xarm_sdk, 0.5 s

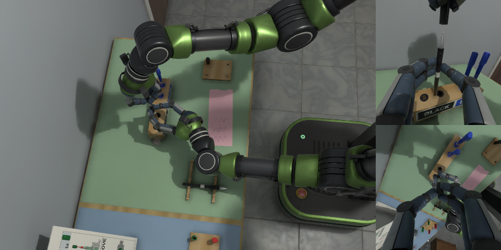R 726 60 230, 0 -4 -100, -76 -65 3, 2, tips 0 -10 145, 12 12 146, -12 5 145. L 723 55 125, 94 -34 2, -34 -94 2, 4, tips 0 11 145, 12 -10 147, -12 -10 146. Base. Camera 481 443 1145, 12 -32 -94, -99 -12 -9
right.set_servo_cartesian([725.5, 60.0, 230.3, 178.5, -1.6, -49.6])
right.set_gripper_position(14)
right.move_thumb(0.0, -10.4, 145.2)
right.move_index(11.5, 12.1, 146.1)
right.move_middle(-11.5, 5.3, 145.2)
left.set_servo_cartesian([722.6, 54.5, 125.4, 50.1, -88.6, 110.4])
left.set_gripper_position(25)
left.move_thumb(0.0, 10.8, 145.4)
left.move_index(11.5, -9.9, 147.1)
left.move_middle(-11.5, -10.2, 146.3)
base.move(0.0, 0.0, 0.0)

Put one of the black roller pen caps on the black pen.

right.set_servo_cartesian([725.5, 59.2, 200.1, 180.0, -1.2, -50.0])
right.set_gripper_position(0)
right.move_thumb(0.0, -7.6, 144.1)
right.move_index(11.5, 6.6, 144.1)
right.move_middle(-11.5, 4.9, 145.2)
left.set_servo_cartesian([722.7, 54.8, 123.0, 53.5, -88.2, 106.9])
left.set_gripper_position(0)
left.move_thumb(0.0, -6.0, 137.4)
left.move_index(11.5, 4.7, 140.4)
left.move_middle(-11.5, 2.6, 140.5)
base.move(0.1, -0.1, 0.0)
